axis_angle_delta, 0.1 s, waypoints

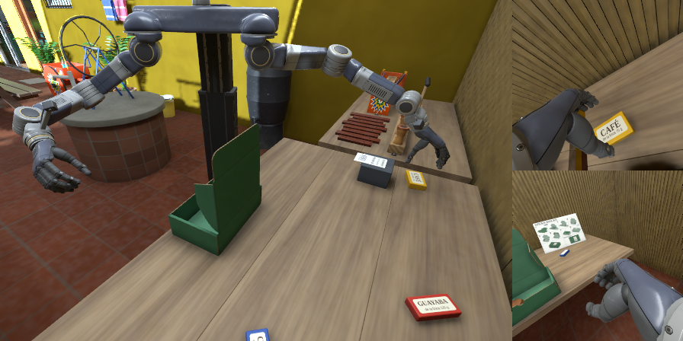R 533 -232 951, -8 75 -65, 98 18 9, 42, tips 15 19 124, 21 75 125, 4 75 125, -12 76 122, -28 78 109. L 184 848 879, 0 0 -100, -24 -97 0, 87, tips 15 4 124, 21 -97 126, 5 -98 125, -13 -98 122, -27 -98 106. Base. Camera 1038 309 1334, -84 -9 -53, -11 99 1

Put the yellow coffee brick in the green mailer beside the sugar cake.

right position: 0.0 0.0 0.0; rotation: 0.99 -0.06 -0.11 0.7; gripper: 4.2; thumb: 0.0 0.0 0.0; index: 0.0 0.1 0.0; middle: 0.0 0.0 0.0; ring: 0.0 0.0 0.0; little: 0.0 0.0 0.1
left position: -1.0 0.2 -6.9; rotation: -0.67 0.13 -0.73 0.1; gripper: 8.7; thumb: 0.0 0.0 0.0; index: 0.0 0.1 0.0; middle: 0.0 -0.1 0.0; ring: 0.0 0.0 0.0; little: 0.0 -0.1 -0.1
base: 0.0 0.0 -0.1
